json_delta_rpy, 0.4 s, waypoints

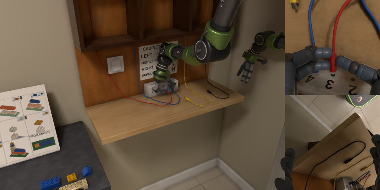R 430 -187 80, 5 35 -94, -83 53 16, 126, tips 0 -75 146, 12 74 147, -12 74 147. L 543 223 24, 0 -29 -96, 5 96 -29, 5, tips 0 13 127, 12 -9 130, -12 -10 130. Base. Camera -464 768 590, 83 -33 -45, -39 -92 -4

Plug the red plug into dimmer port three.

{"right": {"position": {"x": 0.5, "y": 0.5, "z": -0.1}}, "left": {"position": {"x": 21.1, "y": 1.1, "z": 2.7}, "rotation": {"roll": -0.1, "pitch": -0.3, "yaw": 0.5}, "grip": 0.00, "thumb": {"thumb_x": 0.0, "thumb_y": -9.5, "thumb_z": -5.2}, "index": {"index_x": 0.0, "index_y": 8.3, "index_z": -4.5}, "middle": {"middle_x": 0.0, "middle_y": 8.8, "middle_z": -4.6}}, "base": {"forward": 0.0, "left": -0.4, "turn_left": 0.0}}
